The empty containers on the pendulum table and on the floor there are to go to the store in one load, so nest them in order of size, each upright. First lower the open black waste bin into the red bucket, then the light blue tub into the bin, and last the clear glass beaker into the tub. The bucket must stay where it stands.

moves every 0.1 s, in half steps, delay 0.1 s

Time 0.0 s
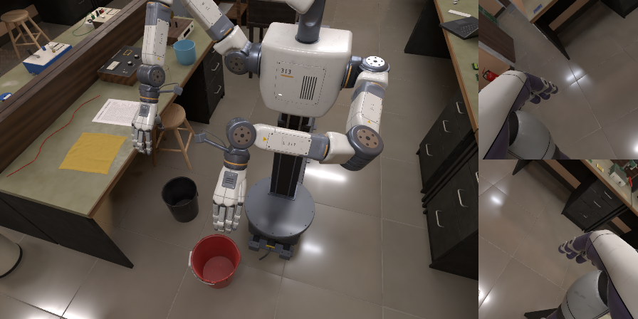C551 R420686424500600500471500404096t515488623i521606624m504606625r487607622l472604602e445578500 L486674347500600500528500596096t515512623i521394624m504394625r487393622l472396602e575645374

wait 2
Ri501500500r500489501l500498501
Ri502500500m501500500r500458494l502476507
Rm502500500r502436467l506446496
Rm502500500r503447447l507438468
Ri501500500r502476454l504460454
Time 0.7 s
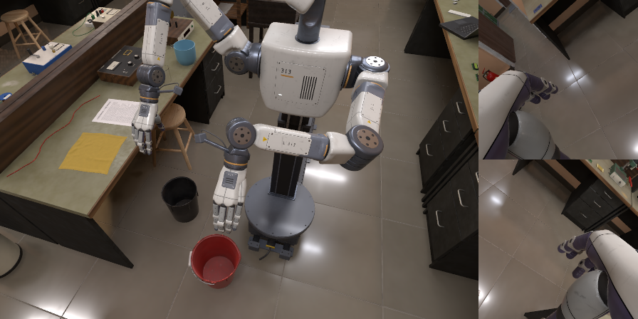C551 R420686424500600500471500404096t515488623i523605624m505606625r488565615l474579609e445578500 L486674347500600500528500596096t515512623i521394624m504394625r487393622l472396602e575645374

Rr501496475l502487464
Rl500500483
Rt500501500i500499500m500499500r500500496l501500495
R492522506502494499500t500512501i500485501m500488500l501500496 L521488502
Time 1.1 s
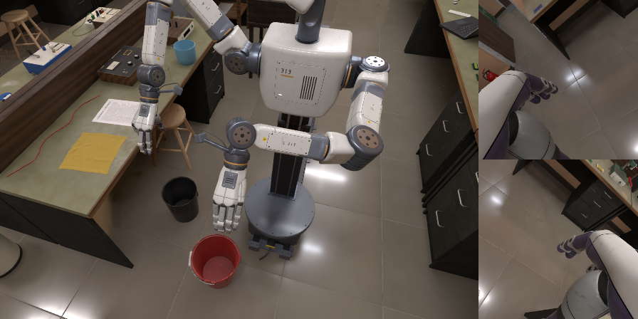C551 R420686424500600500471500404096t515488623i524605624m506606625r490540568l478539563e445578500 L486674347500600500528500596096t515512623i521394624m504394625r487393622l472396602e575645374

R480554514504486499500 L553468507
R472582522506478498500t500514501i500487500m500488500 L577450510
R470594531507474500500t500512500i500489500m500488500 L587442513e584464481
R473600538509474499500t500513500i500488500m500488500 L591442512e589452484
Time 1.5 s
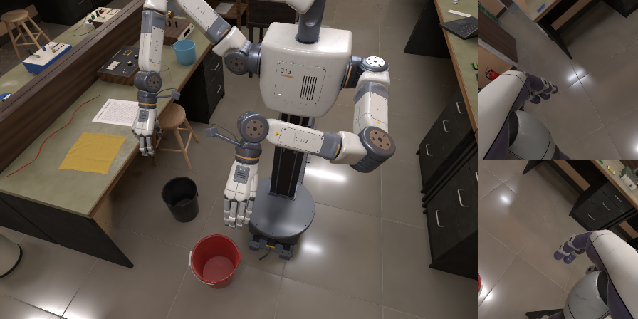C551 R416696427501600502480503402078t515500624i524590625m506595625r490540566l479539560e436587502 L496668348500600500528500596096t515512623i521394624m504394625r487393622l472396602e583644372

R476600543509474499500t500513500i500488500m500488500 L596440511e588460490
R481598550508472502500t500512500i500488500m500488500 L597440513e581474495
R487596555508472502500t500510500i500495500m500488500 L597440513e583464501
R489592558508474502500t500508500i500495500m500495500 L594440513e586448508
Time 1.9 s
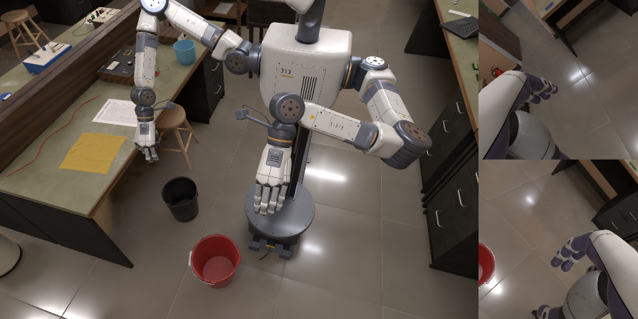C551 R411717436500600509500509400048t515515624i524576625m506580625r490540566l479539559e424607509 L515656350499600499528501596096t515512623i521394624m504394625r487393622l472396602e601636369

R493594563508472502500t500502500i500497500m500495500 L596440511e594444515
R494590565509472503500t500503500 L592442514e588448522
R496588564509474503500t500503499i500498499m500496499 L592440514e588448529
R496590564508474502500t501513497i499493499m500492498r500500498l500501498 L593442511e586456533
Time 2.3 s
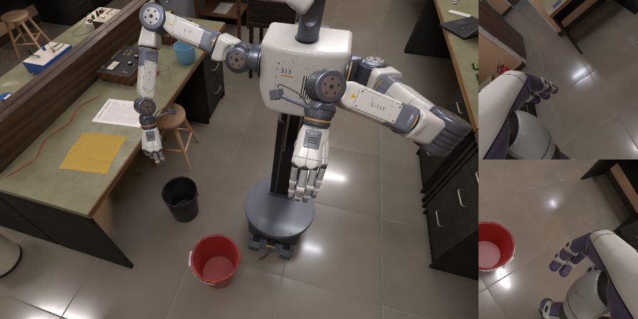C551 R410736449497599514520515403035t515521624i524571625m506572625r490540566l479539559e420622514 L535644353500600499528501596096t515512623i521394624m504394625r487393622l472396602e620626372

R495590562507474503500t500504499i500498499m500498499r501500500l500501500 L593442511e579470533
R494590565508472504500t501508498i500495499m500496499r500500498l500501498 L593440511e579470540
R494592565508472504500t499494502i501504501m500504501r500500501l500500501 L594440513e578470546
R496590564508474504500 L591442512e568480543
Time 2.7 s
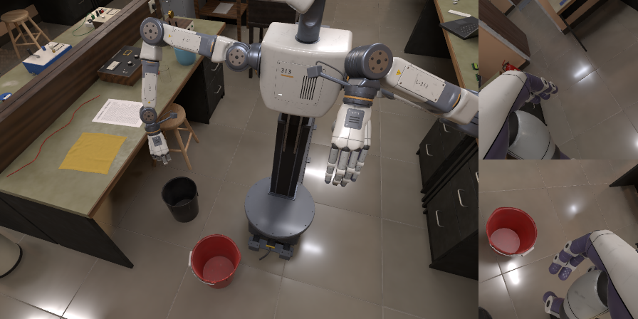C551 R409756463492598519538521410023t516529623i523567624m506567624r491540565l479540559e418634514 L554631355500600500528500596096t515512623i521394624m504394625r487393622l472396602e638618379

R496592564508474504500t499493502r500500502 L594440513e563488542
R494590565507472507500 L593442511e561482550
R494592565507472507500 L593442511e559484549
R497592566506472505500 L591442512e551490545
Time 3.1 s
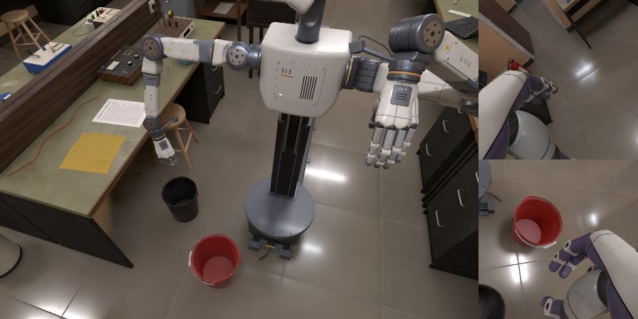C551 R407775476485596522553527420032t515524625i524570625m506570625r490540566l479539559e416646509 L574619357500600500528500596096t515512623i521394624m504394625r487393622l472396602e652614389

R497590566506472505500 L591442512e548490547
R495582559506476505500 L594442513e543490548
R496566547505480507500 L591442512e538488547
R499544530503486505500 L583446511e529486541
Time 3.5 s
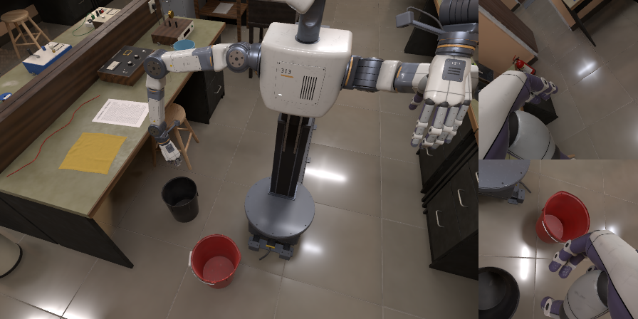C551 R406793490478595523566532432032t515523625i524570625m506570625r490540566l479539559e416661503 L593607360500600500528500596096t515512623i521394624m504394625r487393622l472396602e662612399

R500518514 L569456508e521488534
L545474505e514490524
R500500500500500500500 L520488501
hold
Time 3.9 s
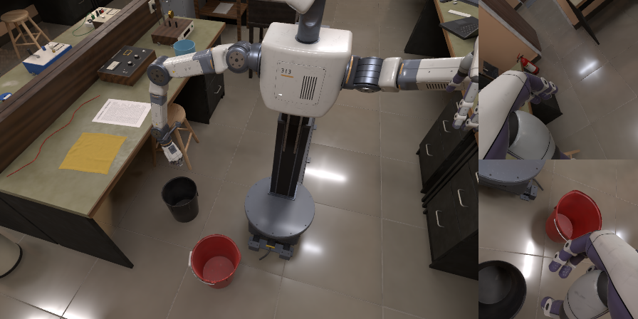C551 R406799494474594523570534437032t515523625i524570625m506570625r490540566l479539559e417667502 L608598362500600500528500596096t515512623i521394624m504394625r487393622l472396602e667610406

hold
hold
hold
hold
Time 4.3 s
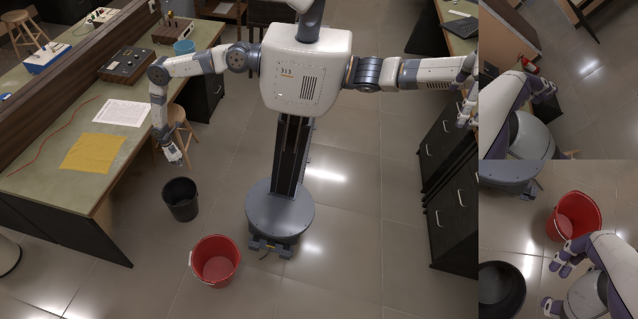C551 R406799494475594523570534437032t515523625i524570625m506570625r490540566l479539559e417667502 L608597362500600500528500596096t515512623i521394624m504394625r487393622l472396602e667609406

R500504500 L500504500
R498512501e501512504 L500512500e500512500
R500520500e501520504 L500520500e500520500
R500526500e499526503 L500526500e498528501
R499532498e498532501 L500532500e498532501
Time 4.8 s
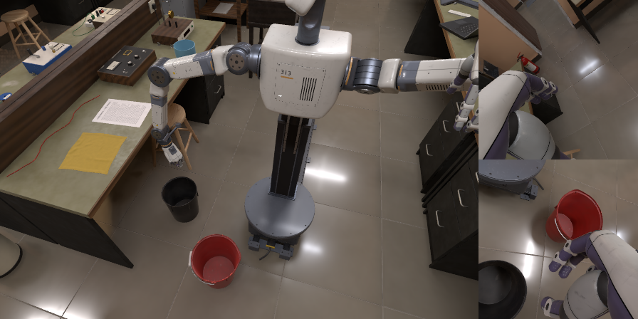C551 R406801494475594523570534437032t515523625i524570625m506570625r490540566l479539559e418669503 L608600362500600500528500596096t515512623i521394624m504394625r487393622l472396602e668612406

R500540500e500542500 L500542500e500542500
R500546500e502548499 L500546500e502546499
R500554500e503556498 L500554500e506550501
R500552500e503552498 L500552500e504548502
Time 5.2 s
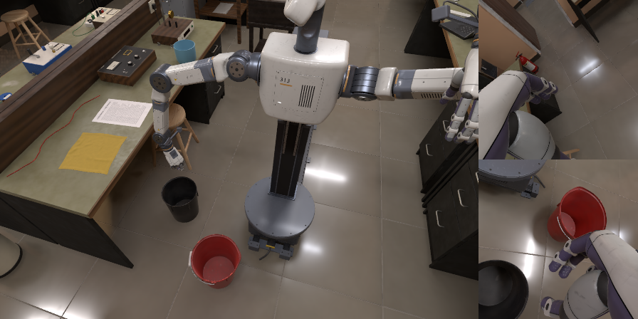C551 R406809494475594523570534437032t515523625i524570625m506570625r490540566l479539559e418677503 L608608362500600500528500596096t515512623i521394624m504394625r487393622l472396602e668620406

R502544499e500544500 L500544500e500542500
R500544500e500544500 L500542500e500542500
R500540500e500540500 L498540501e499540498
R500538500e500538500 L498538501e499538498
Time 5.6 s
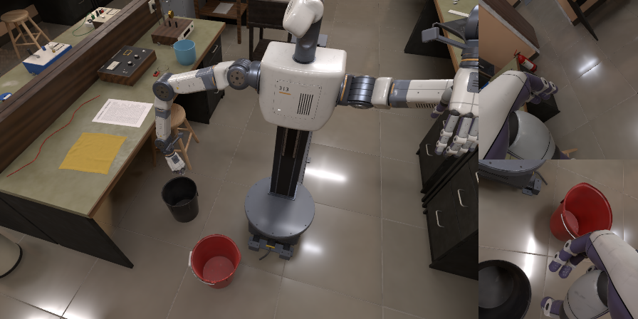C551 R406820494474594523570534437032t515523625i524570625m506570625r490540566l479539559e418688502 L608618362500600500528500596096t515512623i521394624m504394625r487393622l472396602e668629407

R500536500e498536501 L500536500e498538501
R500544500e500544500 L502544499e500544500
R500544500e500544500 L500544500e500544500
R502546499e502546499 L500546500e500544500
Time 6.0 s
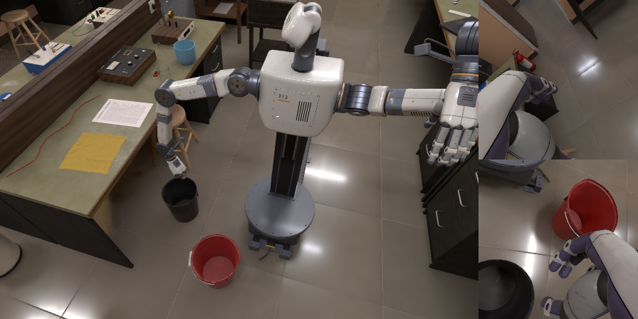C551 R406828494474594523570534437032t515523625i524570625m506570625r490540566l479539559e418696502 L608626362500600500528500596096t515512623i521394624m504394625r487393622l472396602e668638406

R500542500e500542500 L500540500e500540500
R500540500e500540500 L500540500e500540500
R500540500e500540500 L500540500e500540500
R500540500e500540500 L500540500e500540500
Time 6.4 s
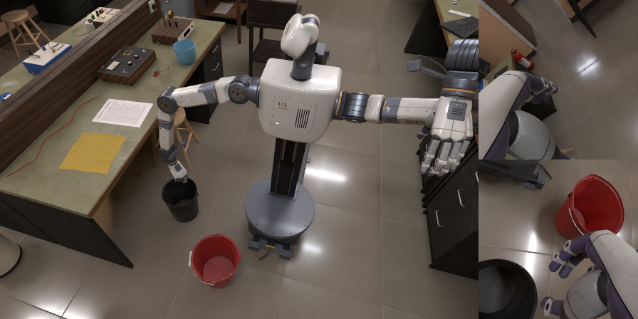C551 R406837494475594523570534437032t515523625i524570625m506570625r490540566l479539559e418705502 L608636362500600500528500596096t515512623i521394624m504394625r487393622l472396602e668647406

R500536500e498536501 L500536500e497538499
R498540501e498540501 L500540500e500542500
R498546501e500546500 L500546500e500544500
R502546499e500546500 L500546500e500546500
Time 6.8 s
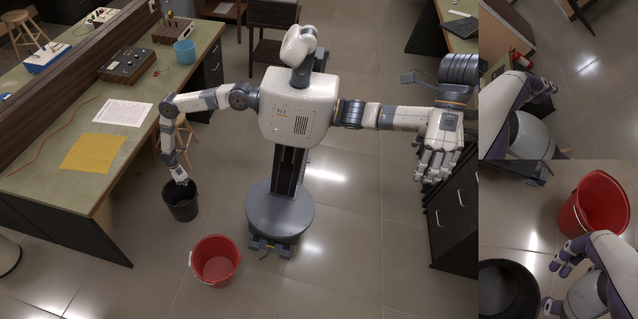C551 R406845494474594523570534437032t515523625i524570625m506570625r490540566l479539559e418713502 L608644362500600500528500596096t515512623i521394624m504394625r487393622l472396602e668655406

R500544500e500544500 L500544500e500544500
R500540500e500540500 L500542500e500542500
R500540500e500540500 L500540500e500540500
R500540500e500540500 L500540500e500540500
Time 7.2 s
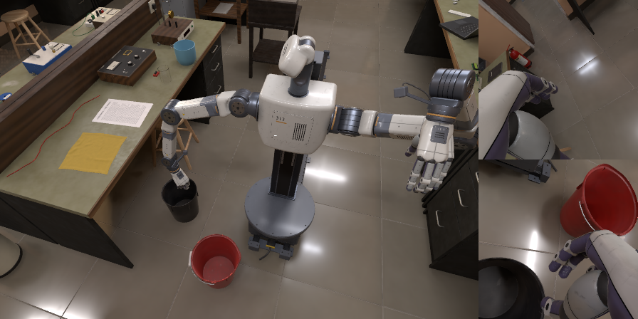C551 R406855494475594523570534437032t515523625i524570625m506570625r490540566l479539559e418723502 L608653362500600500528500596096t515512623i521394624m504394625r487393622l472396602e668665406

R500540500e500540500 L500540500e500540500
R500540500e500540500 L500540500e500540500
R500540500e500540500 L500540500e500540500
R500540500e500542500 L500540500e500540500
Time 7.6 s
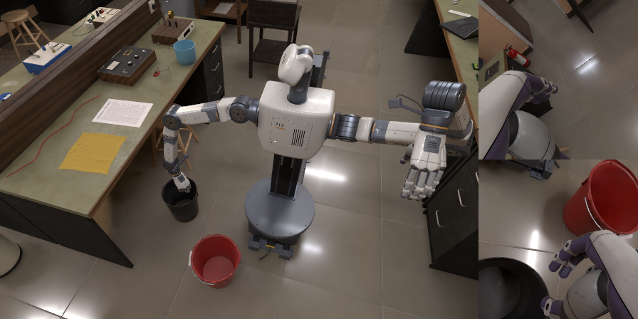C551 R406863494475594523570534437032t515523625i524570625m506570625r490540566l479539559e418731502 L608662362500600500528500596096t515512623i521394624m504394625r487393622l472396602e668673406

R500540500e500540500 L500538500e500540500
R500540500e500540500 L500540500e500540500
R500538500e500538500 L500540500e500540500
R500538500e500538500 L500540500e500540500
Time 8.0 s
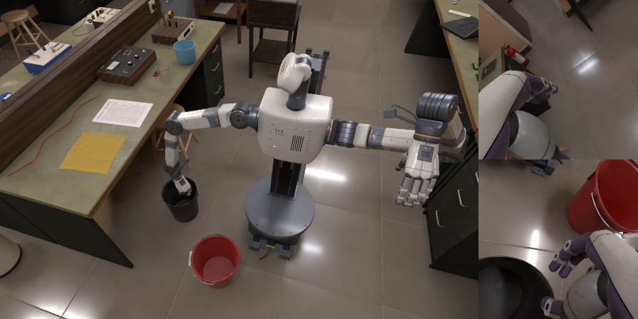C551 R406872494475594523570534437032t515523625i524570625m506570625r490540566l479539559e418740502 L608670362500600500528500596096t515512623i521394624m504394625r487393622l472396602e668682406

R500540500e500540500 L500540500e500540500
R500540500e500540500 L500538500e498538501
R500536500e498534501 L500534500e497536499
R500528500e497528502 L500528500e493532497
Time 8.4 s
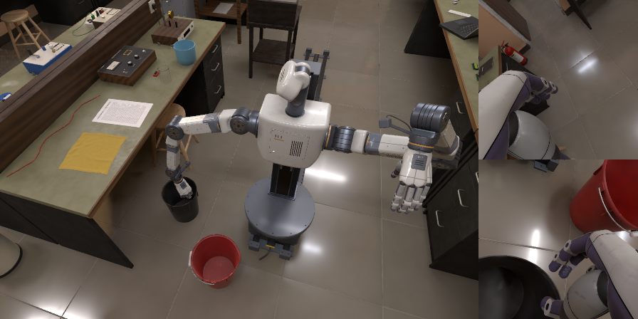C551 R406880494475594523570534437032t515523625i524570625m506570625r490540566l479539559e418748502 L608679362500600500528500596096t515512623i521394624m504394625r487393622l472396602e668690407

R500520500e497520502 L500520500e496524498
R500512500e498512501 L500514500e497514499
L500506500
R500502500
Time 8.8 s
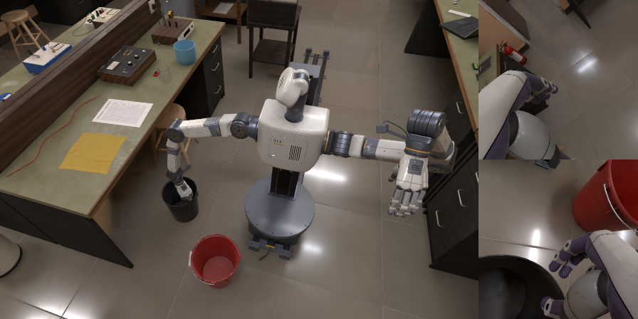C551 R406884494474594523570534437032t515523625i524570625m506570625r490540566l479539559e417752503 L608683362500600500528500596096t515512623i521394624m504394625r487393622l472396602e667695406

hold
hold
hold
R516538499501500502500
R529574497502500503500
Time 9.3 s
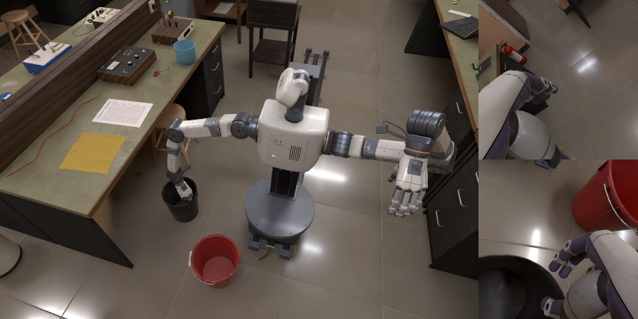C551 R406885494475594523570534437032t515523625i524570625m506570625r490540566l479539559e417752503 L608683362500600500528500596096t515512623i521394624m504394625r487393622l472396602e667695406

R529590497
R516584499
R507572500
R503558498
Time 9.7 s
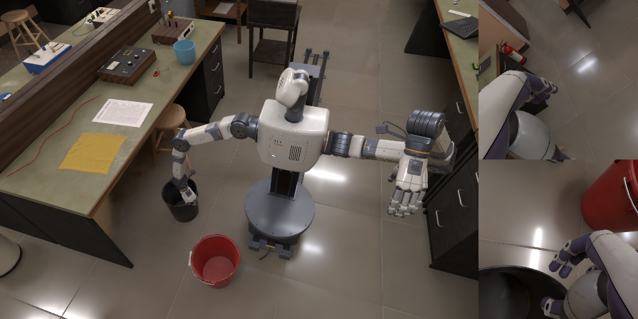C551 R411901493474593524569536437032t515523625i524570625m506570625r490540566l479539559e423769499 L608683362500600500528500596096t515512623i521394624m504394625r487393622l472396602e667695406

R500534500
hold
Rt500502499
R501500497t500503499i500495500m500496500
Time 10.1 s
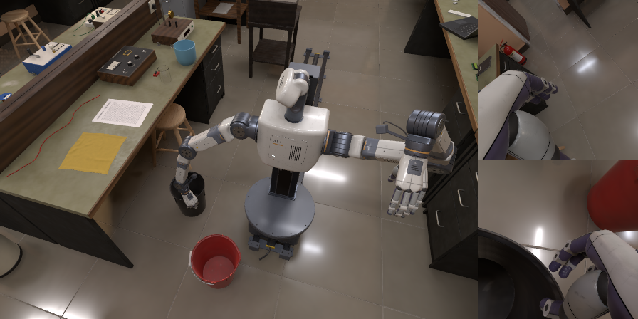C551 R411909494473593524569536437034t515522625i524570625m506570625r490540566l479539559e429778497 L608683362500600500528500596096t515512623i521394624m504394625r487393622l472396602e667695406

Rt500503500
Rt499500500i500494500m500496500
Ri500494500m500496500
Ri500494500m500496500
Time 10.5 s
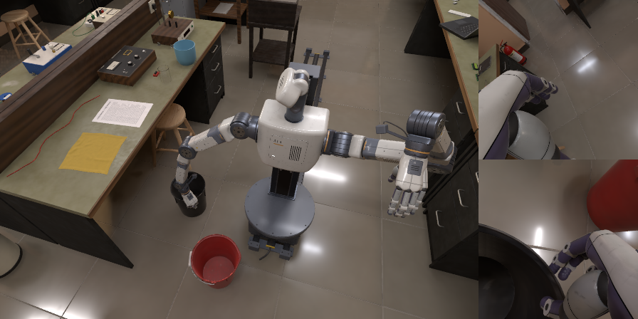C551 R411909493473593524569536437028t515523625i524566626m506567625r490540566l479539559e429778497 L608683362500600500528500596096t515512623i521394624m504394625r487393622l472396602e667695406

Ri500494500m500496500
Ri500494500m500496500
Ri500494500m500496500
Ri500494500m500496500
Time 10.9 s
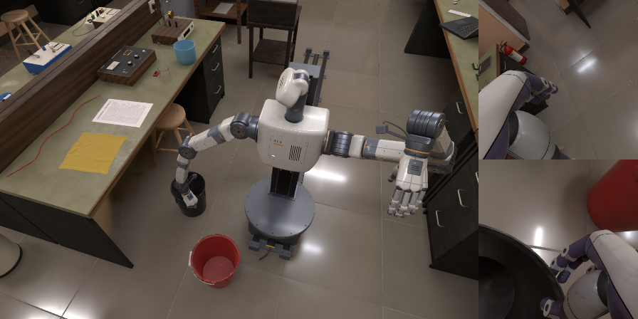C551 R411909493473593524569536437023t515523624i524559626m506562625r490540566l479539559e429778497 L608683362500600500528500596096t515512623i521394624m504394625r487393622l472396602e667695406

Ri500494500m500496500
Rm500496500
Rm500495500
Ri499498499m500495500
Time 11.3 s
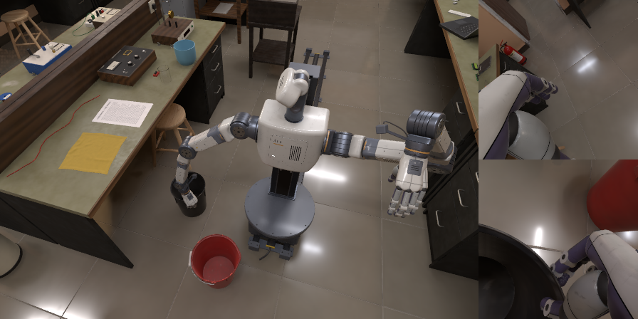C551 R411909493473593524569536437017t515523624i525553626m506557625r490540566l479539559e429778497 L608683362500600500528500596096t515512623i521394624m504394625r487393622l472396602e667695406

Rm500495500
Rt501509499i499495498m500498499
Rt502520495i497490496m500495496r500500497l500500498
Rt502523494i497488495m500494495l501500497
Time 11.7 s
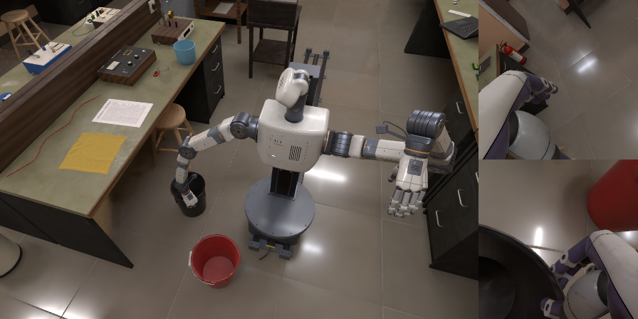C551 R411909493473593524569536437013t515523624i524551626m506552625r490540566l479539559e429778497 L608683362500600500528500596096t515512623i521394624m504394625r487393622l472396602e667695406

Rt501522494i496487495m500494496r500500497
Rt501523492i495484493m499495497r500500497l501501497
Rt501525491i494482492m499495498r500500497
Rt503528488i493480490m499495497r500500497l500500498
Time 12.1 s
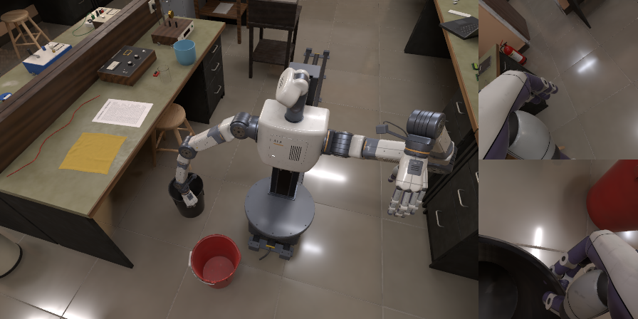C551 R411909493473593524569536437003t515530624i525551626m506545620r490540563l479540556e429778497 L608683362500600500528500596096t515512623i521394624m504394625r487393622l472396602e667695406

R500496500t505532485i491478488m500493496r500500497l500500498
R500476500t507525490i494482491m500494497l500500498
R500454500t508526490i493480490m501491496r500501497l500501498
R502436499501502502500t509530487i492479488m499488493l500501498
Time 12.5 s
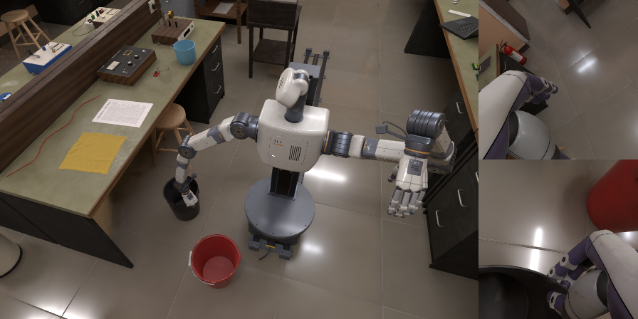C551 R411907493474593524569535437000t511532623i524549625m505546621r490540559l479540553e427776498 L608683362500600500528500596096t515512623i521394624m504394625r487393622l472396602e667695406

R509426496503506501500t509535484i492477488m497486491
R516416491503514501500t508538482m498485490r499501499
R525412487503522501500t507537482l500501499
R538410481501528502500t506534483i492479488r499501499
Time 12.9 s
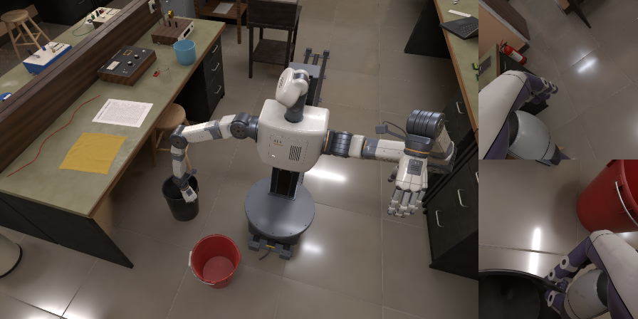C551 R413893492475593525566536434000t515534623i524546624m506545621r490541557l478541552e419759501 L608683362500600500528500596096t515512623i521394624m504394625r487393622l472396602e667695406

R547410477500532500500
R547410477501536502500m498485489r500502499
R546414478503536501500
R535442488500526500500
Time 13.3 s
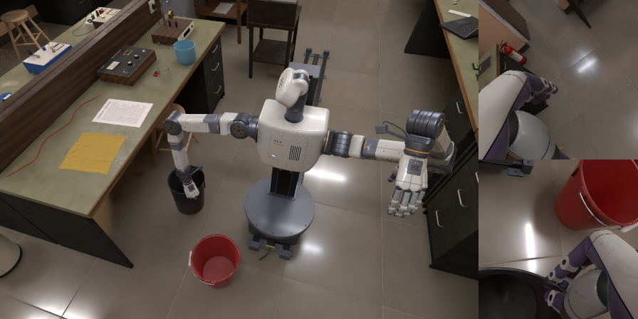C551 R422874487481593530550535421000t515533623i523546624m505545621r490542556l478542551e416740507 L608683362500600500528500596096t515512623i521394624m504394625r487393622l472396602e667695406

R521470495503514501500i492480489
R513484501503506501500
R508486502503504501500m498484488
R510484500503506501500
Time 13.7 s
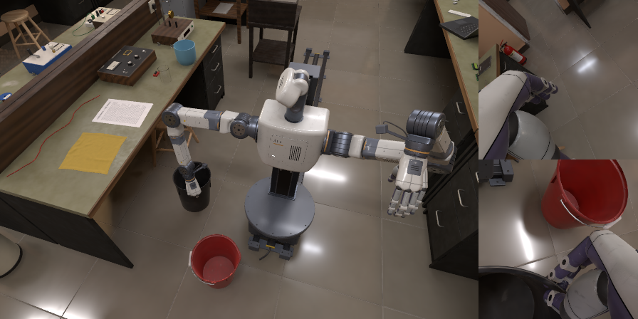C551 R427865484485594532539535415000t515532623i524547624m506545621r490543556l478542551e416732509 L608683362500600500528500596096t515512623i521394624m504394625r487393622l472396602e667695406

R513484501506506501500
R511484502506506501500
R511486502504506502500i492481489m498484487
R510484498503506501500
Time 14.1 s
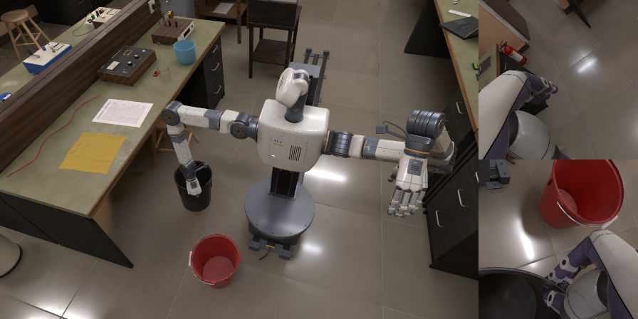C551 R429861484487593533535536414000t515532623i524546624m506545621r490543556l478542551e416729509 L608683362500600500528500596096t515512623i521394624m504394625r487393622l472396602e667695406

R510482498503506501500
R513482501503506501500
R521462492502514503500i492482490m498483487
R536436482502528503500
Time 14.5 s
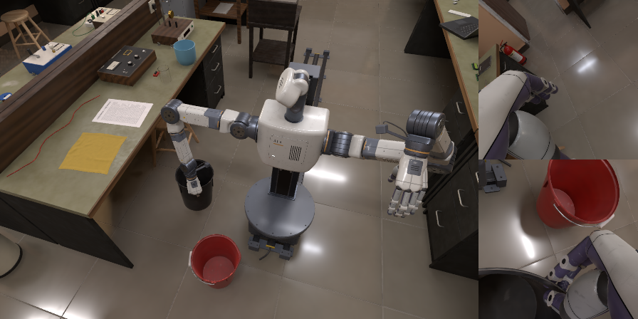C551 R430858483488593534532536412000t515532623i524546624m506545621r490543556l478542551e416727510 L608683362500600500528500596096t515512623i521394624m504394625r487393622l472396602e667695406

R540422470503534501500
R538424459503536501500e508450504
R527436447503536501500i492483491m498482486e504462499
R516448435503536501500e501480494
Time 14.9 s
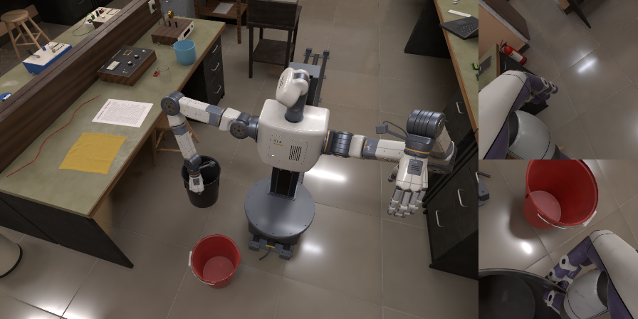C551 R438844476495593536511537408000t515532623i524546624m506545621r490543556l478542551e418716513 L608683362500600500528500596096t515512623i521394624m504394625r487393622l472396602e667695406

R507458427503536501500
R502464418503534501500
R497474419503532501500
R494482429503526501500m498482485
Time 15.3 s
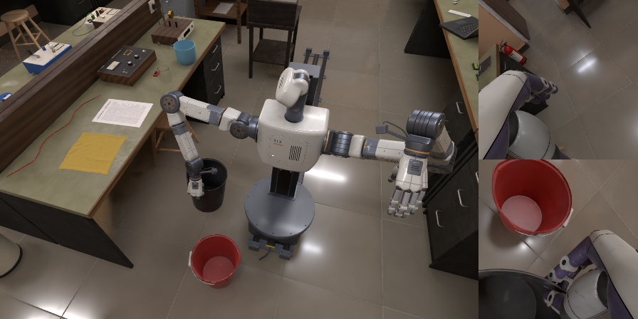C551 R440834461505593536487537408000t515532623i524546624m506545621r490543556l478542551e418715512 L608683362500600500528500596096t515512623i521394624m504394625r487393622l472396602e667695406

R495490455503516501500
R500494478
hold
Rm498481484
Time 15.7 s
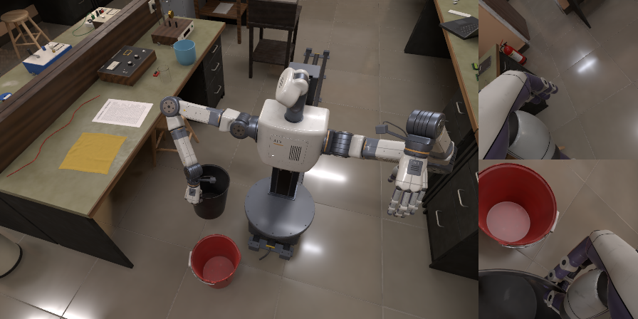C551 R439832451509593536475537411000t515532623i524546624m506545621r490543556l478542551e416720510 L608683362500600500528500596096t515512623i521394624m504394625r487393622l472396602e667695406

R500498500502500499500
R496496473502510499500
R491490441502522496500
R488486413502532496500
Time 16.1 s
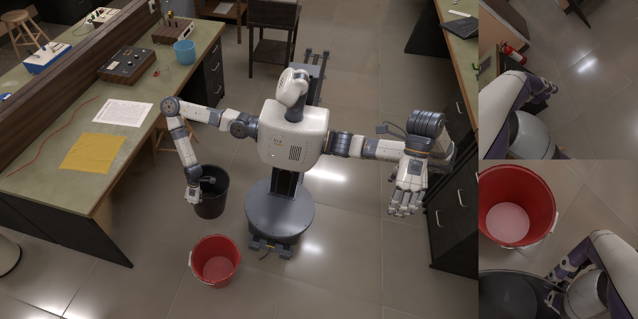C551 R439832449510593535473537411000t515532623i524546624m505545621r490543556l478542551e416721510 L608683362500600500528500596096t515512623i521394624m504394625r487393622l472396602e667695406

R489484403502536496500
R488484399504538495500t505536483i493484492m498480483
R485482398504538495500
R485482398502538496500
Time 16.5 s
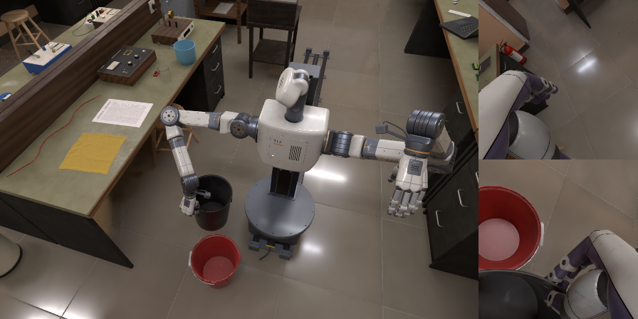C551 R436829430522592531453538421000t515532623i524546624m505545621r490543556l478542551e415735504 L608683362500600500528500596096t515512623i521394624m504394625r487393622l472396602e667695406

R486484400501538497500
R486488400501538497500
R484494404501536494500e511558429
R481514409501536494500
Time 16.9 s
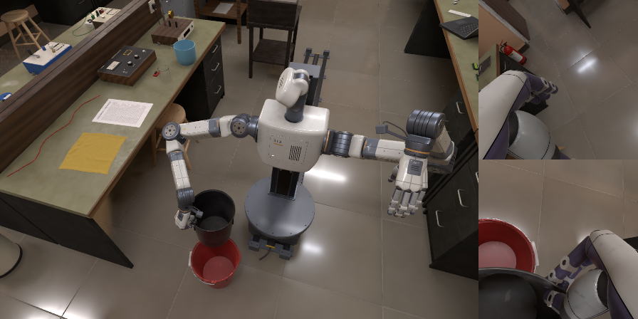C551 R434826408531592524434539436000t515532623i524546624m505544620r490543556l478542551e416751492 L608683362500600500528500596096t515512623i521394624m504394625r487393622l472396602e667695406

R476538417499536496500
R479566439501528497500m498480482
R484586463501518497500
R493590486
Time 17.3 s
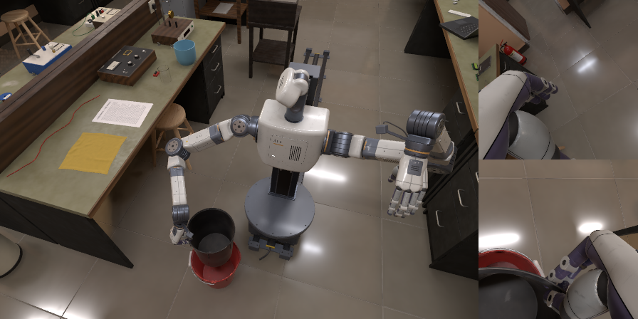C551 R429833391539591515421541454000t515531623i524546624m505544620r490543556l478542551e420763477 L608683362500600500528500596096t515512623i521394624m504394625r487393622l472396602e667695406

R498578497500502500500
R501550502
hold
R498500501
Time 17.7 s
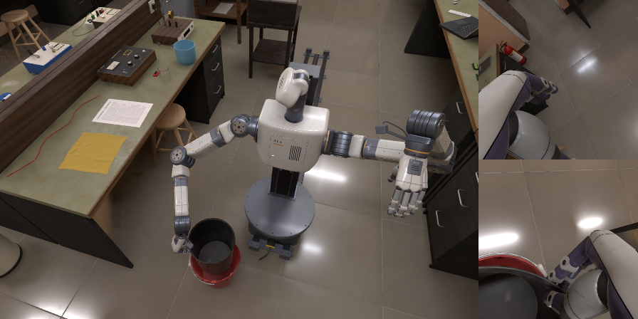C551 R429850389539591514420541457000t516531624i523546624m505544619r490543556l478542551e424771473 L608683362500600500528500596096t515512623i521394624m504394625r487393622l472396602e667695406

hold
R500498500501500497500i494485493
R498524501499502496500
R496560505497502495500
